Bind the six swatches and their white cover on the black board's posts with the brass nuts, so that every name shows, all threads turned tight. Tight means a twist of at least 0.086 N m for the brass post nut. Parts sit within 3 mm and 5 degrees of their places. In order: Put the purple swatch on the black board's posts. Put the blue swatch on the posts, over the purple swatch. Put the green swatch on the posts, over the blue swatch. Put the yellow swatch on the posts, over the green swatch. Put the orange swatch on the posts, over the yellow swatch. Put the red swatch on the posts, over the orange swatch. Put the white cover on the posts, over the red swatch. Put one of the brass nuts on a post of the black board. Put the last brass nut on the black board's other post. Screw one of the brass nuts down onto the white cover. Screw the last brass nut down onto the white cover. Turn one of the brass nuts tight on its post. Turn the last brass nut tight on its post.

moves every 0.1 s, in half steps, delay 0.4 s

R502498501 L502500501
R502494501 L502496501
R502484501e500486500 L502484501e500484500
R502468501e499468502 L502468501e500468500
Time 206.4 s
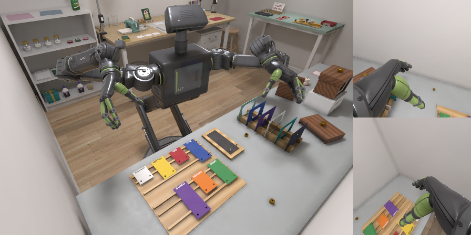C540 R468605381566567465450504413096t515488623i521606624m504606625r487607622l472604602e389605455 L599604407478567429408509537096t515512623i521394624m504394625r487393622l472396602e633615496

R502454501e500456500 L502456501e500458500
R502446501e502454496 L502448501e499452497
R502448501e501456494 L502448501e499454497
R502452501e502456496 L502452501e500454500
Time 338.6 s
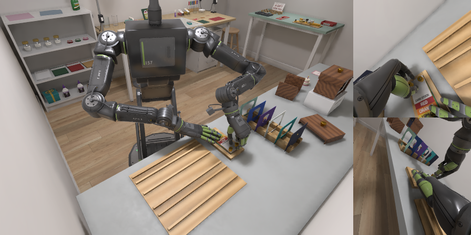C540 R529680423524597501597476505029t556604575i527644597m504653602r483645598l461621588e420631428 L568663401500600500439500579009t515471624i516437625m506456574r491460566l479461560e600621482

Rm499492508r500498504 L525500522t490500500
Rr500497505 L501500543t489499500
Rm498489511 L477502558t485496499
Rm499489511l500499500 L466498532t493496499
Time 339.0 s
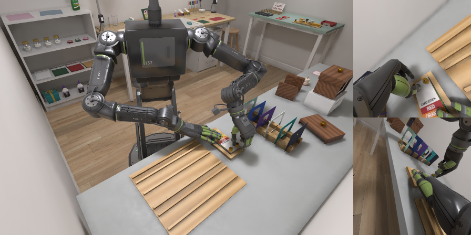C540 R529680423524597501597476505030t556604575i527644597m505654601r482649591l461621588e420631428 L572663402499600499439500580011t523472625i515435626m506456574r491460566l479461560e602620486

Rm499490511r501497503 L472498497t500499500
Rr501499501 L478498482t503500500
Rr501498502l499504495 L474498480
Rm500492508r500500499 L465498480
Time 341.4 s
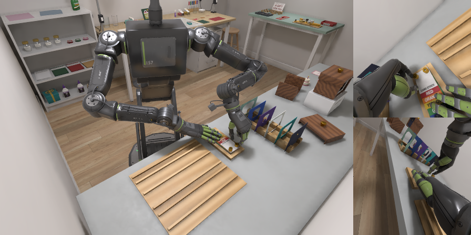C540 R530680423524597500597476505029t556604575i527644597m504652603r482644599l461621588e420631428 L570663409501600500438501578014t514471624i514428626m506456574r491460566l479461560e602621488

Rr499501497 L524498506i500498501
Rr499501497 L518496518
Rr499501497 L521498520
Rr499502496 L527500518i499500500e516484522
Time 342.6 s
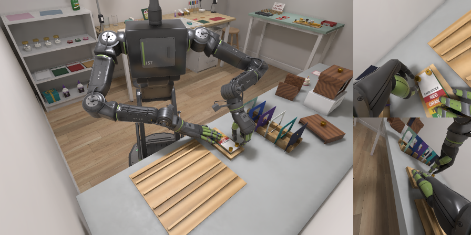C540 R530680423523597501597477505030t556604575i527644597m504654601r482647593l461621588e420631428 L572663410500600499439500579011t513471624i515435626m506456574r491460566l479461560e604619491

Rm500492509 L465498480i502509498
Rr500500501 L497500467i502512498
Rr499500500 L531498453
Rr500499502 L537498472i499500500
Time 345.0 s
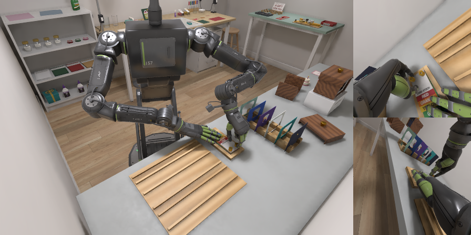C540 R529680423524597501597476505030t556604575i527644597m505654602r483646597l460620588e420631428 L567663407500600499439501579014t515471624i515428627m506456574r491460566l479461560e602621486

Rm498492508r500498504 L532498451i500501500
Rm498491508 L533498470i499493502
L523498503i499492502
Rm498491509r500497503 L520496519
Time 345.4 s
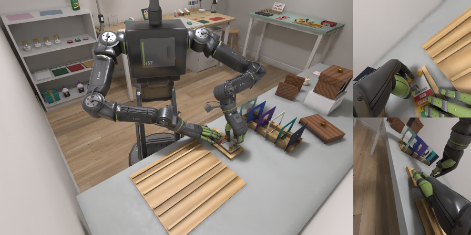C540 R529680423524597501597476505030t556604575i527644597m505654601r482647594l460621588e420631428 L565663407500600500439500579008t515471624i516440624m506456574r491460566l479461560e601622485

Rm499491510r500496503 L521498520
Rr500498502 L526500520t494499500
Rr500499500 L524502523t490499500
L501504543t489499501
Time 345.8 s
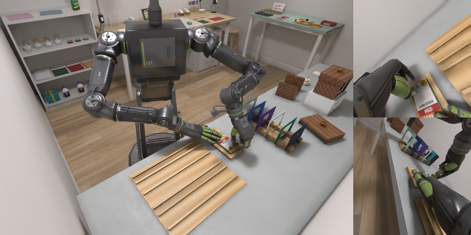C540 R529680423524597501597476505030t556604575i527644597m504654601r482646597l460621588e420631428 L571663401499600500439500579010t517472624i516438625m506456574r491460566l479461560e600621484

L472508555t488497500
Rr501499502 L464504531t495499500e498502499
Rr500499501 L473498500t501500500
Rr500499502 L477498484
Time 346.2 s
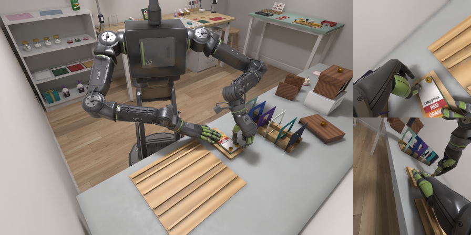C540 R529680423524597501597476505030t556604575i527644597m504654602r482645597l460621588e421631428 L574662404499600499439501579012t522473624i515436625m506456574r491460566l479461560e603619488

L476498481t503501500
L467498481
Rr501500500 L466498478
L496500464i501509498
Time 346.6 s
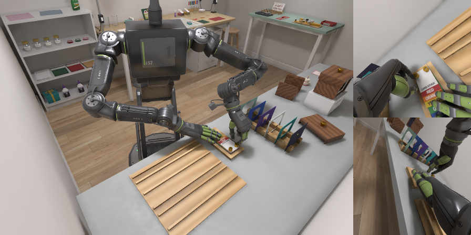C540 R529680423524597501597476505030t556604575i527644597m504653602r482645597l460621588e420631428 L570663411500600500439500579010t512471625i515435625m506456574r491460566l479461560e604620490

L529498452i500506499
Rr500499501 L536498473i500501500
Rr499499501 L525498504
L520496519i500499500
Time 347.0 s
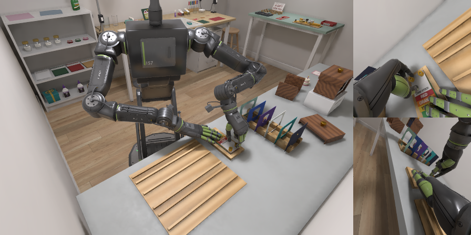C540 R529680423524597501597476505030t556604575i527644597m505653602r483645598l460621588e420631428 L566663406500600500439500579013t515471625i515431626m506456574r491460566l479461560e601622484

L521498520
L526500520t494499500
L524502523t490499499
L501502543t489499499
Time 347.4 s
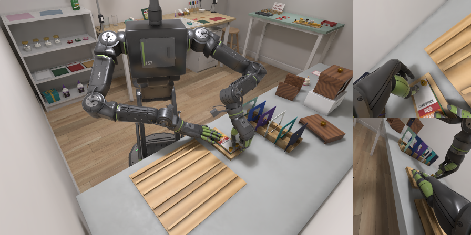C540 R529680423524597501597476505030t556604575i527644597m504653602r483645597l460621588e420631428 L571664401499600500439500579011t517472625i515436625m506456574r491460566l479461560e601621484

L474508556t488497499
Rm500491509 L464504531e500500500
L472498497t500500501e493502483
L478496482
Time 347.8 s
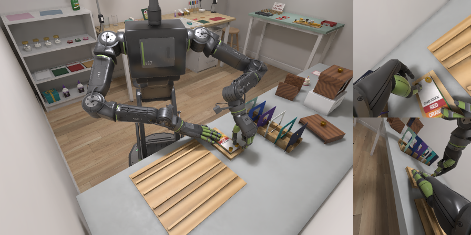C540 R529680423524597501597476505030t556604575i527644597m504654602r482645597l460621588e420631428 L574662404499600499439501579013t524473625i515435625m506456574r491460566l479461560e603619488

L472496479
L465496480i501505499
Rm500492508r501500501 L469498482t501500500i501510499
L498498468i502512498
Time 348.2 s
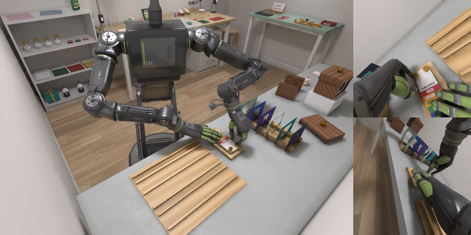C540 R530680423524597501597476505030t556604575i527644597m504653602r482645597l460621588e420631428 L570664411500600500438500579011t512471624i515434625m506456574r491460566l479461560e604620490

L531498453
L535498471i500499500
Rr500499501 L523498503
L520496519
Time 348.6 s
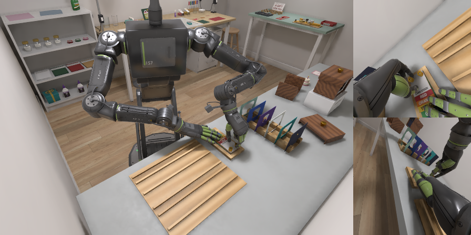C540 R529680423524597501597476505030t556604575i527644597m505653602r482645597l460621588e420631428 L565664406500600500439500579012t514471625i515432626m506456574r491460566l479461560e601622484

L521498520
Rr500499501 L526500520t493500499
Rr500500499l500499500 L524500523
Rr500499501 L501502543t489499499
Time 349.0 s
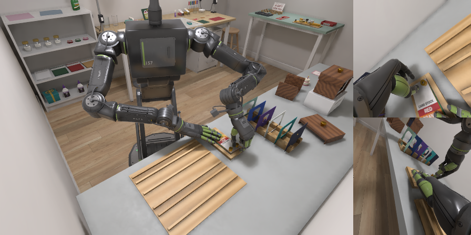C540 R529680423524597501597476505030t556604575i527644597m505654602r483645597l460621588e420631428 L571664401500600500439500579010t517471625i516436625m506456574r491460566l479461560e600621484

Rm499491509r500500499l500502497 L474506556t488496499
Rr500500499 L464502531t496499500
Rr500500498l499504495 L472498497t501500500
Rr500501498 L476498481
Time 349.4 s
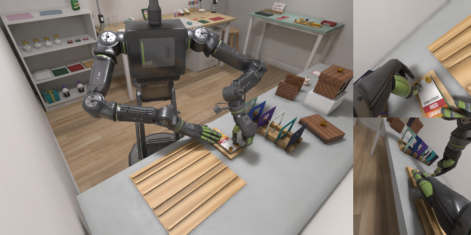C540 R529680423524597501597476505030t556604575i527644597m505653602r483645598l461620588e421631428 L574662404499600499439501579013t522474625i516436625m506456574r491460566l479461560e603619488

Rm500492508r500501497 L472498479
Rr500501496 L467498481e487504473
Rr500502495 L469506482i501506499
Rr500503494 L498508465i501506499
